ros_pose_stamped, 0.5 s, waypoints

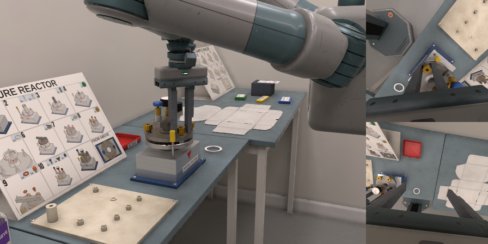R 591 -109 368, 0 0 -100, 0 -100 0, 128. L 436 188 138, 3 -2 -100, 67 74 1, 29. Base. Camera 42 1028 414, 40 -88 -27, -91 -41 -2
right_pose: {position: {x: 0.5910, y: -0.1087, z: 0.3680}, orientation: {x: 1.000, y: 0.000, z: -0.001, w: 0.001}}
right_gripper: {position: 0.1280}
left_pose: {position: {x: 0.4360, y: 0.1882, z: 0.1385}, orientation: {x: 0.358, y: 0.934, z: -0.001, w: 0.018}}
left_gripper: {position: 0.0294}
base: {forward: 0.0000, left: 0.0000, turn_left: 0.000}

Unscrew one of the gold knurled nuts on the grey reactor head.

right_pose: {position: {x: 0.5911, y: -0.1080, z: 0.3682}, orientation: {x: 1.000, y: 0.000, z: 0.000, w: 0.000}}
left_pose: {position: {x: 0.4364, y: 0.1884, z: 0.1389}, orientation: {x: 0.841, y: 0.540, z: 0.008, w: 0.015}}
base: {forward: 0.0001, left: 0.0002, turn_left: 0.001}
